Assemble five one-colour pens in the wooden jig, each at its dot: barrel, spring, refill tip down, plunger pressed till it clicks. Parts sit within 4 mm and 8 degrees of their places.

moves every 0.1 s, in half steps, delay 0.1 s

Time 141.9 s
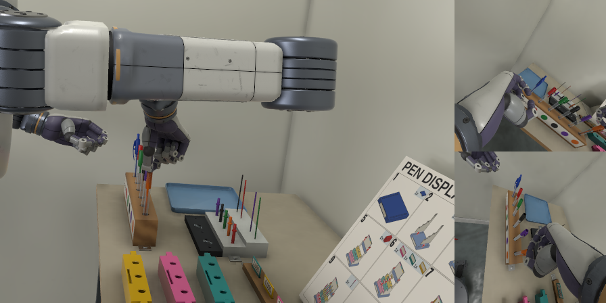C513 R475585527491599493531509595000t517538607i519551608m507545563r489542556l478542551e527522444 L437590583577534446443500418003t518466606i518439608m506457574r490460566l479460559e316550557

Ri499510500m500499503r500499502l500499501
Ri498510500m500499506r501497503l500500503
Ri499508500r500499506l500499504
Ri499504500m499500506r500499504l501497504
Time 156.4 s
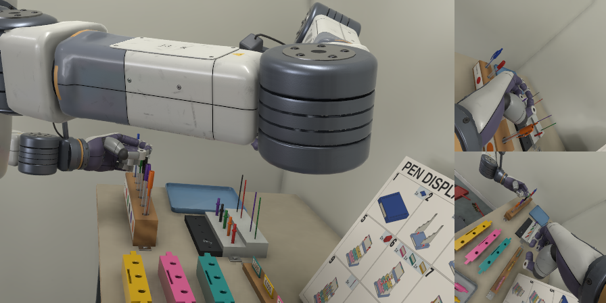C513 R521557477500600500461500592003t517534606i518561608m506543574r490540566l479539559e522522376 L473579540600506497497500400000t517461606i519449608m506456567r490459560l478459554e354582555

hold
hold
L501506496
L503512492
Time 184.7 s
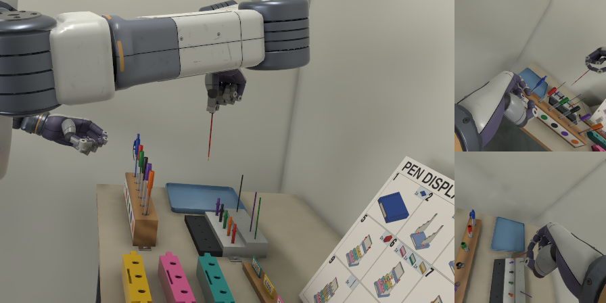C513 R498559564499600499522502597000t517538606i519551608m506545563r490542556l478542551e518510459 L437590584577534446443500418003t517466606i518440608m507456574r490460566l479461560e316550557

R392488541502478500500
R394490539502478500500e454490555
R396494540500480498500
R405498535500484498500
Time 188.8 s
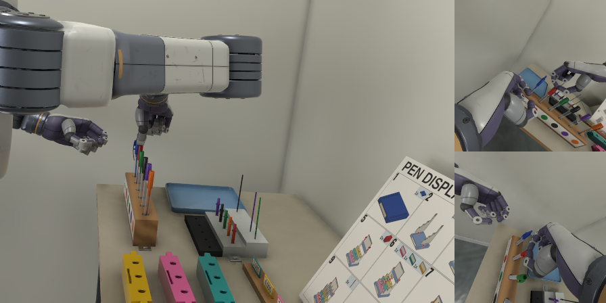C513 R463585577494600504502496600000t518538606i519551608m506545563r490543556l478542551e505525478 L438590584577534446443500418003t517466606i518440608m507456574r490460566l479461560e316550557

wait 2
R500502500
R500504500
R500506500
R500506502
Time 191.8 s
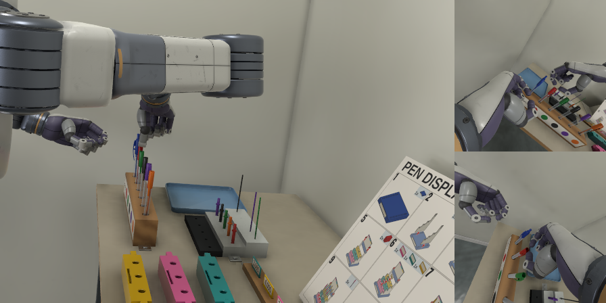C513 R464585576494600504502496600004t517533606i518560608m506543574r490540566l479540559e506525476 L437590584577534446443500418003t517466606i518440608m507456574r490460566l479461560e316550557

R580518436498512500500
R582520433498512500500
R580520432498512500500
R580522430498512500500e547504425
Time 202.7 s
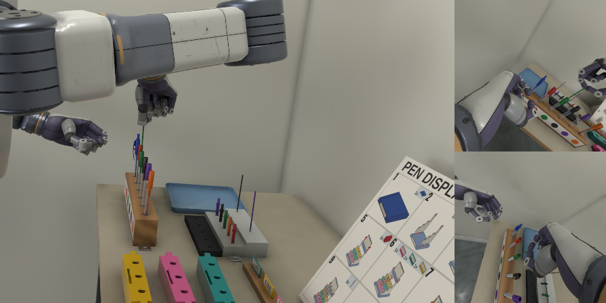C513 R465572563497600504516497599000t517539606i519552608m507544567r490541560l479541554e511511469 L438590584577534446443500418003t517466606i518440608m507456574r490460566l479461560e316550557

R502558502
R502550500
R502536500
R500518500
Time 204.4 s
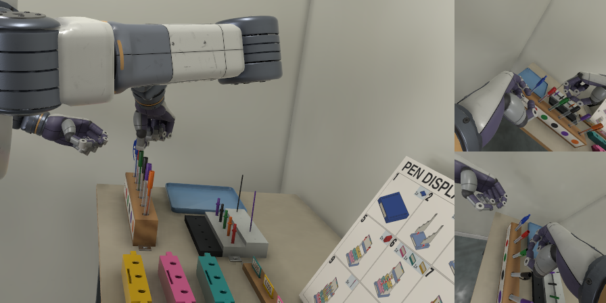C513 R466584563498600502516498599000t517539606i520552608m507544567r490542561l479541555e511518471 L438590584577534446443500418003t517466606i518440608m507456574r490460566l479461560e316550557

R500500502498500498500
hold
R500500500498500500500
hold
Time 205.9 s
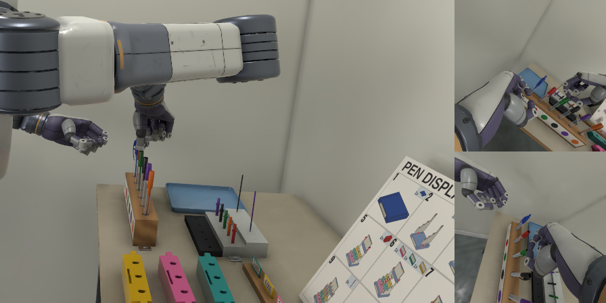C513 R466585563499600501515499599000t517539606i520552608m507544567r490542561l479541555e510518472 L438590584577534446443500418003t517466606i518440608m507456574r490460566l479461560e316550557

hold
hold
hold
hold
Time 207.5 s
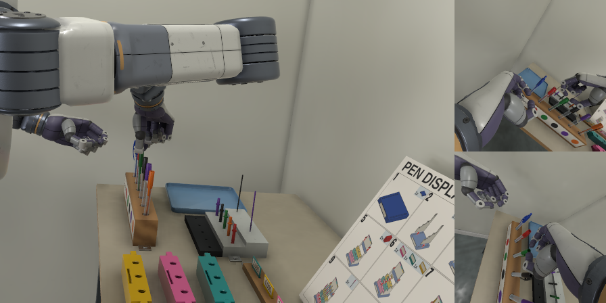C513 R466586563499600501515499599004t517533606i519560608m507543573r490540565l479539559e510519472 L438590584577534446443500418003t517466606i518440608m507456574r490460566l479461560e316550557

hold
hold
R514494500e503490496
R531490499500502500500
R563500498500506500500
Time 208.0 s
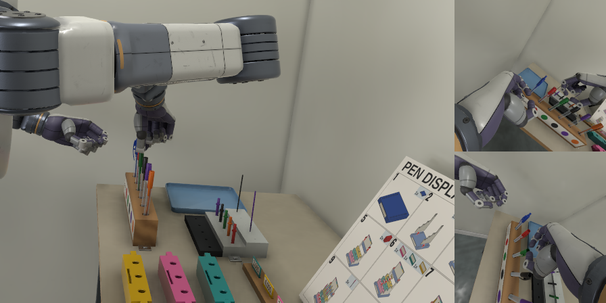C513 R467585564499600501516499599003t517534606i519560608m507543574r490540566l479539559e510518472 L437590584577534446443500418003t517466606i518440608m507456574r490460566l479461560e316550557

R587518498500510502500
R608530498500510502500
R610534498500510502500e528522464
R610532498500510502500e524520467
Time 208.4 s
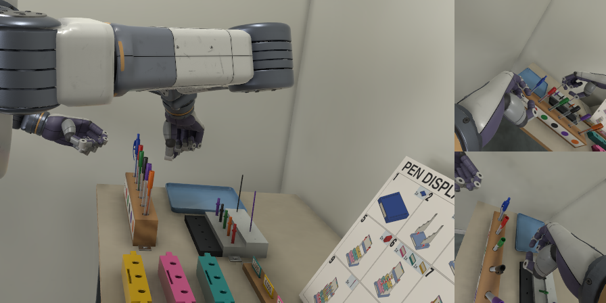C513 R485589563498600500521500598003t517534606i519560608m507543574r490540566l479539559e515520467 L438590584577534446443500418003t517466606i518440608m507456574r490460566l479461560e316550557

R610532498500512502500e519518473
R612530498500512502500e516522474
R608518500502510500500e514518478
R595494502502508500500e511508482
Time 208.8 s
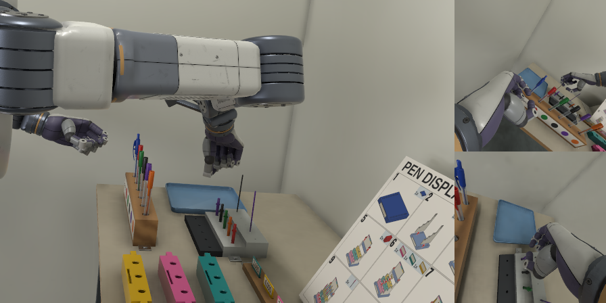C513 R507595563497600500529501596003t517534606i519560608m507543574r490540566l479539559e519524461 L438590584577534446443500418003t517466606i518440608m507456574r490460566l479461560e316550557

R577470503502506500500e506492489
R548466504500504500500
R524478504
R506490503
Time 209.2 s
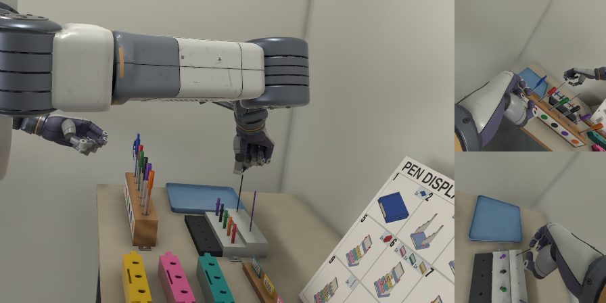C513 R520590563496600501532500595003t517534606i519560608m507543574r490540566l479539559e520524459 L438590583577534446443500418003t517466606i518440608m507456574r490460566l479461560e316550557

hold
R500500500
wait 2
R501508504498500502500
R503514509497500504500
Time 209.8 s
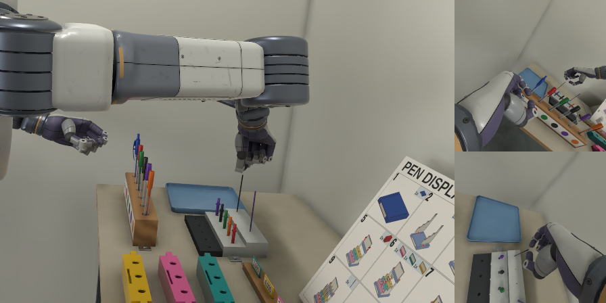C513 R521590563497600501532500595003t517534606i519560608m507543574r490540566l479539559e520524459 L438590584577534446443500418003t517466606i518440608m507456574r490460566l479461560e316550557

R503516509497500504500
R501514504
R500508500
hold
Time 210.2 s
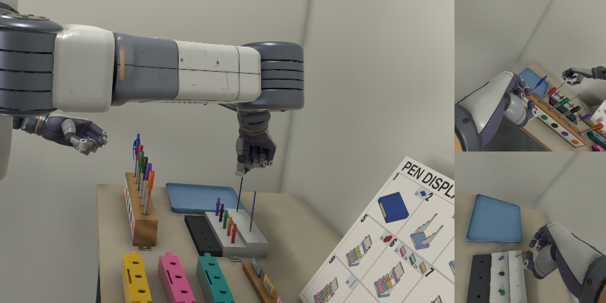C513 R521592565495600499532502595003t517534606i519560608m507543574r490540566l479539559e519526461 L438590584577534446443500418003t517466606i518440608m507456574r490460566l479461560e316550557

hold
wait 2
Rt500504500i500495500
R500500500
Ri500495500
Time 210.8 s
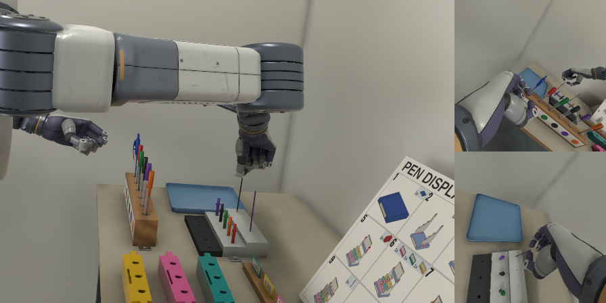C513 R521593565495600499532502595002t517534606i519560608m507543574r490540566l479539559e519526461 L438590584577534446443500418003t517466606i518440608m507456574r490460566l479461560e316550557

Rt500502500i500495500
hold
Rt500502500i500497500
Rt500503500
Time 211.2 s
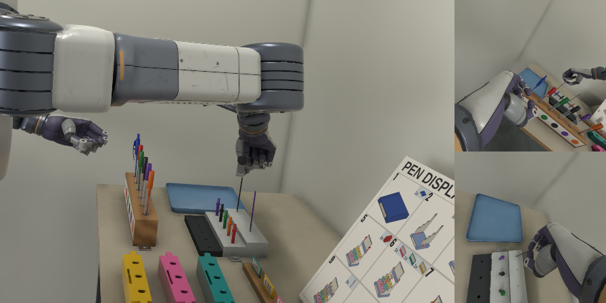C513 R521593565495600500532502595000t517538606i519552608m507543574r490540566l479539559e519526461 L438590584577534446443500418003t517466606i518440608m507456574r490460566l479461560e316550557

Rt500504500
Rt500501499i500497498
Rt501503498i501495497m500500498r500501498l500501498
Rt501504497i502493496m500500497r500500497l501500497
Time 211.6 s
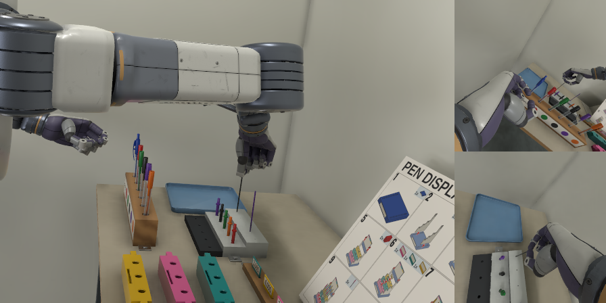C513 R521593565495600500532502595000t517540607i519553609m507543574r490540566l479539559e519526461 L437590584577534446443500418003t517466606i518440608m507456574r490460566l479461560e316550557

Rt501505497m500500497l501500497
Ri501494496m500500497r500500497l501501497
Rm500500497r500500497l500500498
R500500500m500500497l500500498
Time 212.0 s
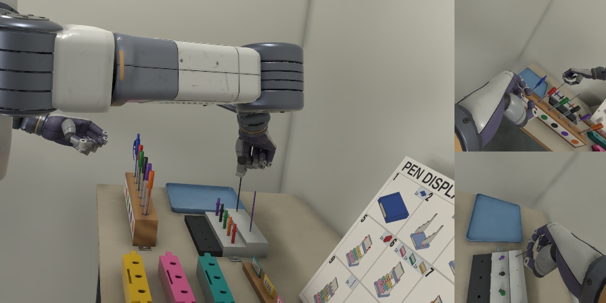C513 R521593565495600500532502595000t518539607i521551608m507544570r491540563l479539556e519526461 L438590584577534446443500418003t517466606i518440608m507456574r490460566l479461560e316550557

R500496500t501506497m500500497r499500497l500500498
R500492500
R500488500m500500497r500501497l500501498
R500486500
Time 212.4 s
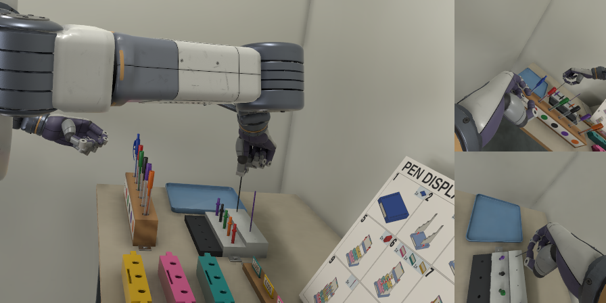C513 R521592565495600499532502595000t517539607i520551608m507544567r490540559l479540554e519526461 L438590584577534446443500418003t517466606i518440608m507456574r490460566l479461560e316550557

R500486500
Rm500501498r500501499l500501499
hold
R502500500
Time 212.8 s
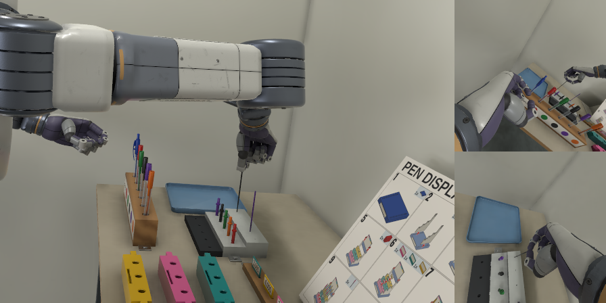C513 R521590565495600500532502595000t517539607i520551608m507544565r491541557l479541552e519525460 L438590584577534446443500418003t517466606i518440608m507456574r490460566l479461560e316550557

Rr499501499l500501499
R500500500
hold
hold
R500488500
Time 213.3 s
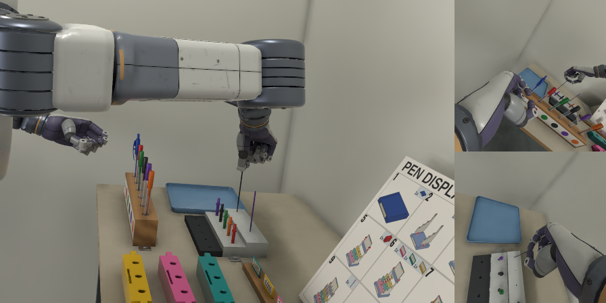C513 R521590565495600499532502595000t517539607i520551608m507545563r490542556l478542551e519525460 L438590584577534446443500418003t517466606i518440608m507456574r490460566l479461560e316550557

R500472500
R494454499
R487440496
R473418493e502450490
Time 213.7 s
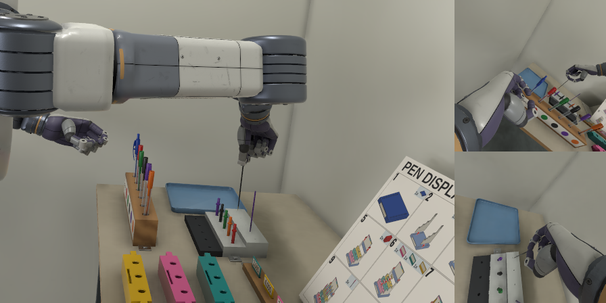C513 R521585565495600500532502595000t517539607i520551608m507545563r490542556l478542551e520523460 L438590584577534446443500418003t517466606i518440608m507456574r490460566l479461560e316550557

R459404489e500438490
R439404486500498500500e498438489
R422418481498496498500e496446487
R406438478498496498500e491448494
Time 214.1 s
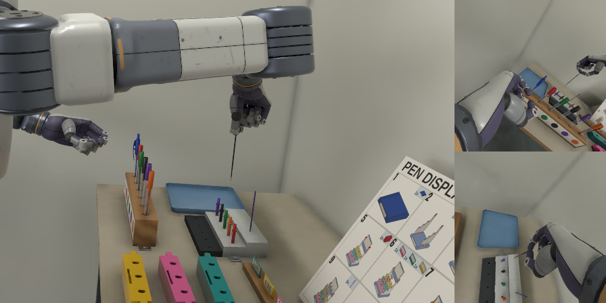C513 R515570563495600500532502595000t517539607i520551608m507545563r490542556l478542551e520512457 L438590584577534446443500418003t517466606i518440608m507456574r490460566l479461560e316550557

R392456476501496496500
R387474473501494496500
R385482473501492496500
R389490473499494496500e479470517
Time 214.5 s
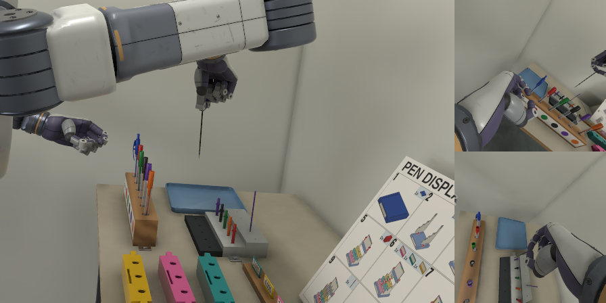C513 R493558558498600500529501596000t517539607i520551608m507545563r490542556l478542551e518503457 L438590584577534446443500418003t517466606i518440608m507456574r490460566l479461560e316550557

R396496477501496496500e474470522
R418502482e478480521
R443506487500498500500e485490516
R473506493
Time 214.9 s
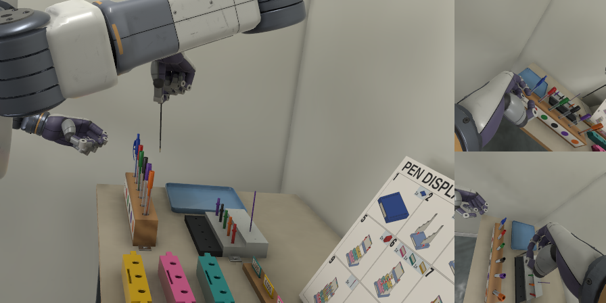C513 R474556553501600501526499596000t517539607i520551608m507545563r490542556l478542551e513497460 L438590584577534446443500418003t517466606i518440608m507456574r490460566l479461560e316550557

hold
hold
hold
R500500500
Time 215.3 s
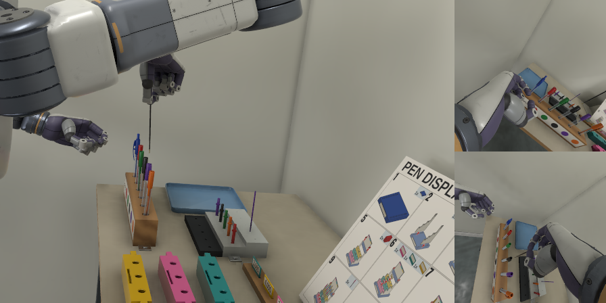C513 R469557552500600500526500597000t517539607i520551608m507545563r490542556l478542551e512497462 L438590584577534446443500418003t517466606i518440608m507456574r490460566l479461560e316550557

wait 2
R502502498499500504500
R502502498501500506500t502506496i500495497r500501500
R505502497503500509500
R505504497503500509500
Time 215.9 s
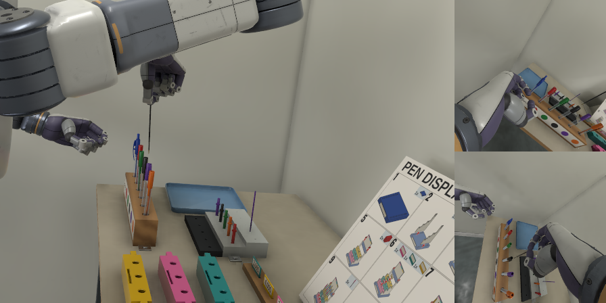C513 R469557552498600500526500597000t518539607i519552608m507545563r490542556l478542551e513498461 L437590584577534446443500418003t517466606i518440608m507456574r490460566l479461560e316550557

R505504497502500511500
R500504498503500509500
hold
R500502500500500502500
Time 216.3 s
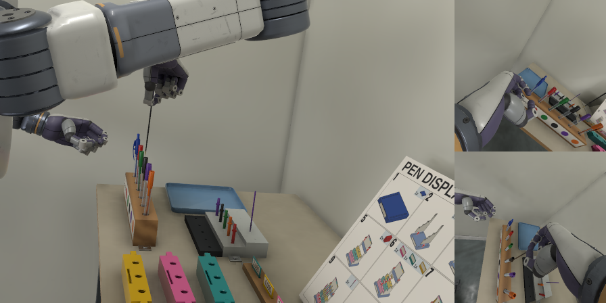C513 R470558551492600502526500597000t518539606i519551608m507545563r490543556l478542551e516500459 L438590584577534446443500418003t517466606i518440608m507456574r490460566l479461560e316550557

R500510500
R500520500
R500532500
R500534500
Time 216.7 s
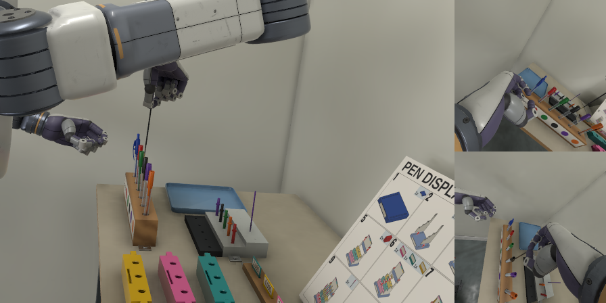C513 R470560551491600502526500597000t518539606i519551608m507545563r490543556l478542551e516501459 L437590584577534446443500418003t517466606i518440608m507456574r490460566l479461560e316550557

R498532500
R498526500
R500526500
R500530500e499510506
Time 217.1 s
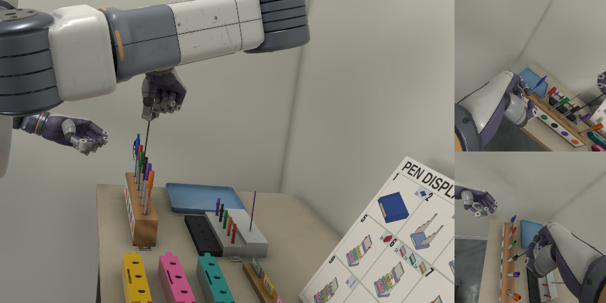C513 R469566551491600502526500597000t518539606i519552608m507545563r490543556l478542551e517505460 L438590584577534446443500418003t517466606i518440608m507456574r490460566l479461560e316550557

R500546500e501518506
R500556502t500504498i501496498e500528510
R502558502t499501500i501497498l501499501e503528507
R500556500t499502500m500500501r500500501
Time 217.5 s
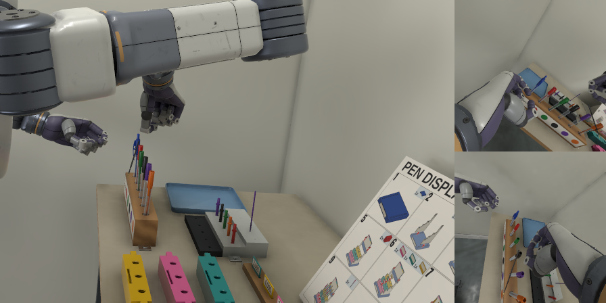C513 R469574552491600502526500597000t519540605i519551608m507545563r490543556l478542551e517508461 L438590584577534446443500418003t517466606i518440608m507456574r490460566l479461560e316550557

R498544500t500503499i501496498
R498536500i500495497
R500518502t500504498i500495497r500500499
Ri501495497m500500499l500500499
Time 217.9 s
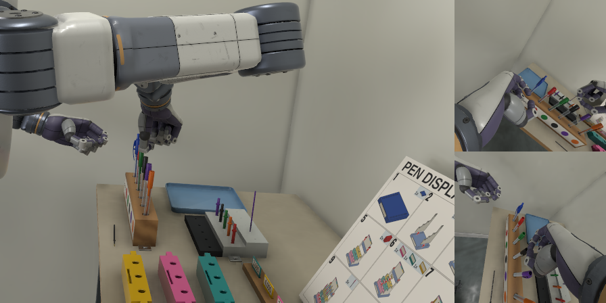C513 R469584552491600502526500597000t518540605i520551608m507545564r490543557l479541552e517514463 L438590584577534446443500418003t517466606i518440608m507456574r490460566l479461560e316550557

Rt500503499i501497498m500501498r500501498l500501499
Rt500501500i501498499m500500501r500500501l500500501
Ri500499499m500499503r500499502l501499502
Rm500499504r500499503l501499503
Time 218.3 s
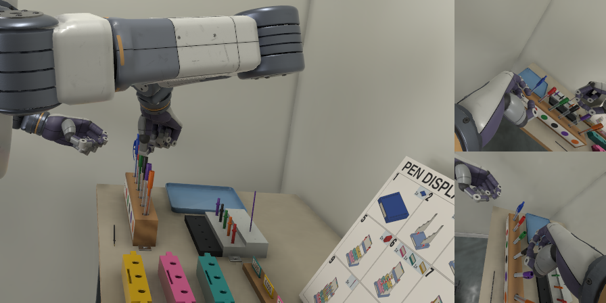C513 R469584552491600502526500597000t518540605i520551608m507545563r490543556l478542551e517514463 L438590584577534446443500418003t517466606i518440608m507456574r490460566l479461560e316550557

Rt500501499r500499502
Rm500500502r500500502
Rl500499501
R502492498t500500499i500499499m500500502r500500501
R507476495t500498500i500503499m500500502r500499503l500500502
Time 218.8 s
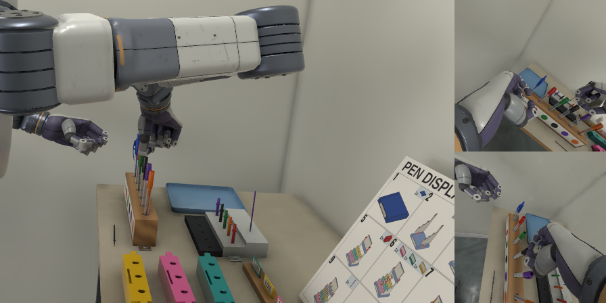C513 R469584552491600502526500597000t518540605i519551608m507544567r490542560l479541554e517514463 L438590584577534446443500418003t517466606i518440608m507456574r490460566l479461560e316550557

R519454485t500495501i499508500r500499505l500500503 L501500496502498502500
R533438471t500495501i499508500m500500502l500500503 L502498486505494507500
R550432458500498500500m499500505r500499503e527458436 L502494474508488512500
R559436447500496498500l500500502e529460424 L504490464510484516500
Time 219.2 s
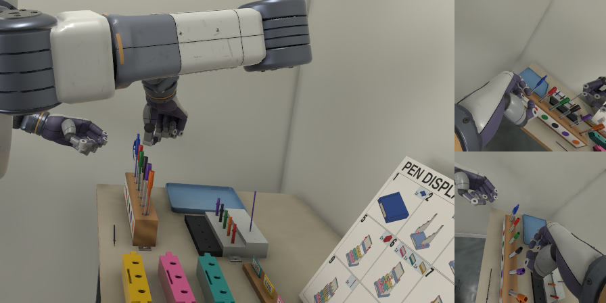C513 R472577549491600502526500597000t518536606i519558608m507544569r490541564l478540557e519510458 L438591583577536448444499417003t517466606i518440608m507456574r490460566l479461560e315549558

R562446441498494498500m500500502 L502490464509482518500
R560460441498494498500m500500501 L501490468509482518500e502440514
R560470443498492498500m500500501l501499501 L499492469509480518500e505460509
R563476437499490496500 L500496464509480520500e503476507
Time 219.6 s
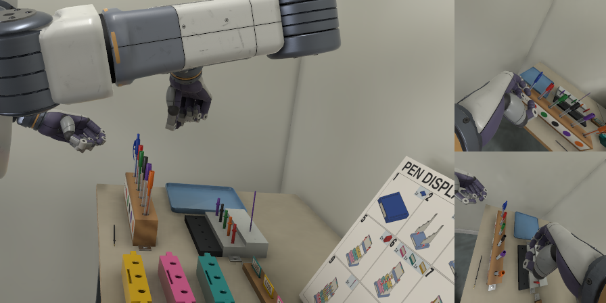C513 R484566538492600502523500597003t518534606i518560608m506544573r490540566l478540559e525504442 L438589577578547460454500411003t517466606i518440608m507456574r490460566l479461560e314538560

R568476430499488496500 L502496462509482522500
R575474427499488496500 L507498459508482524500
R577472428499488496500e510504402 L513500460508482524500
R575474427499488496500 L517504460508480526500
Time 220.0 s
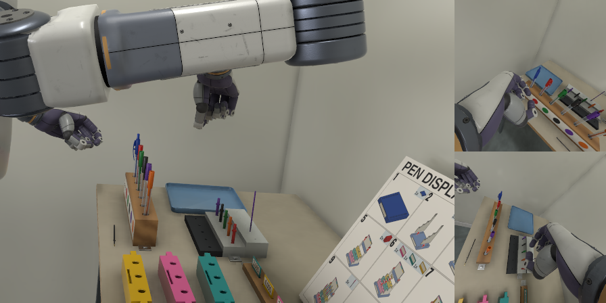C513 R498560525495600501515500599003t518534606i518560608m506544574r490540566l479539560e529505423 L439588570575560473467499406003t517466606i518440608m507456574r490460566l479461560e316535561

R573474427499490496500 L519506461508482526500
R568476430499490496500 L521510461506482525500
R565476436499490496500 L523512461506482525500
R553482450499492496500 L525514462504482527500
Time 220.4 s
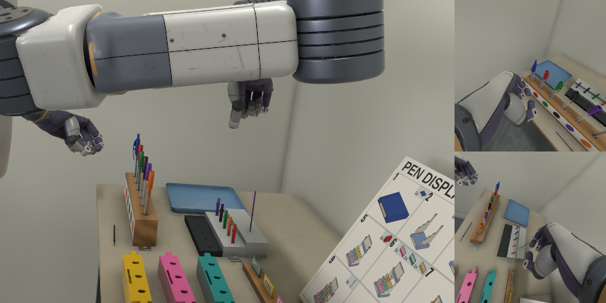C513 R513555510498600500508500600003t518534606i518560608m506544574r490540566l479539560e529507404 L442590562566574485479500402003t517466606i518440608m507456574r490460566l479461560e327538567

R536488465498494498500 L524514463504484527500
R519494483 L526514464504484527500
L526514464504482527500e618522520
L527514462502482527500e622518512
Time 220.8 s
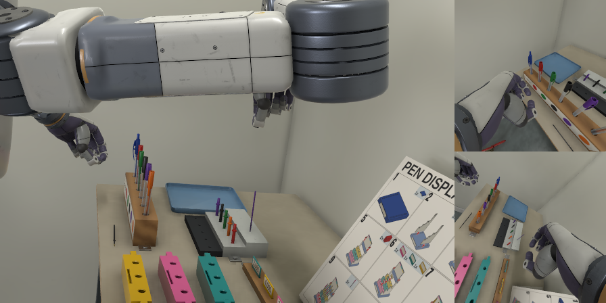C513 R520552502500600500503500600003t518534606i518560608m506544574r490540566l479539560e528510396 L445593556555583493489499401003t517466606i518440608m507456574r490460566l479461560e346544573

Re498492500 L525514462502482527500e621508506
L525514462499482528500e616508497
L524514463499482528500e611510488
L526516464498484526500e601516480
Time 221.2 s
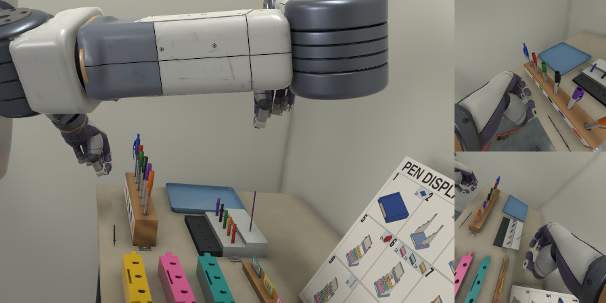C513 R521552502500600500503500600003t518534606i518560608m506544574r490540566l479539560e528509396 L450596547537593501503500400003t517466606i518440608m507456574r490460566l479461560e370547574

L526520464498484526500e597508478
L526530468498486526500e589498476
R500498500 L526542476498486522500e579490477
L523552482497488518500e562494478
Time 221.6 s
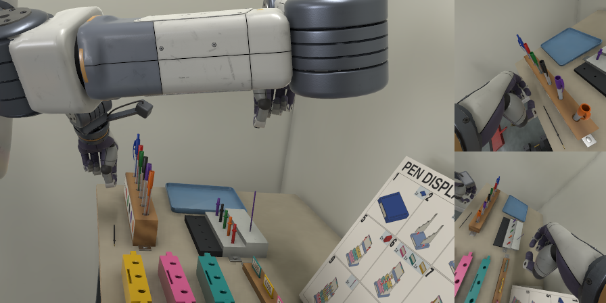C513 R521552502500600500503500600003t518534606i518560608m506544574r490540566l479539560e528509396 L455601540519598502514500401003t517466606i518440608m507456574r490460566l479461560e390548570

L521554485495492515500e552494480
L518548491496494512500e537504482
L515542494498494510500e529512483
L509526495
